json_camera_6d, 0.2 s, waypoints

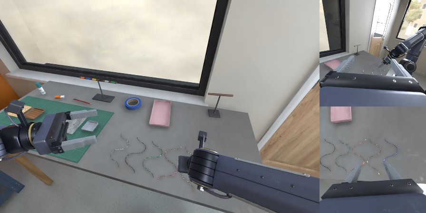R 120 220 534, 7 36 93, 99 10 -11, 73. L -195 53 412, 95 -16 29, 32 54 -78, 110. Base. Camera 649, 0 -75 -66
{"right": {"position": [0.120, 0.220, 0.534], "rotation": [0.129, -0.927, 0.352, 0.989, 0.096, -0.109], "gripper": 0.073}, "left": {"position": [-0.195, 0.053, 0.412], "rotation": [0.032, -0.830, -0.557, 0.324, 0.536, -0.779], "gripper": 0.110}, "base": [0.000, 0.000, 0.000]}

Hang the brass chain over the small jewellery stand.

{"right": {"position": [0.120, 0.219, 0.534], "rotation": [0.130, -0.927, 0.352, 0.989, 0.097, -0.108], "gripper": 0.073}, "left": {"position": [-0.195, 0.053, 0.411], "rotation": [0.033, -0.829, -0.558, 0.324, 0.537, -0.779], "gripper": 0.110}, "base": [0.000, 0.000, 0.000]}
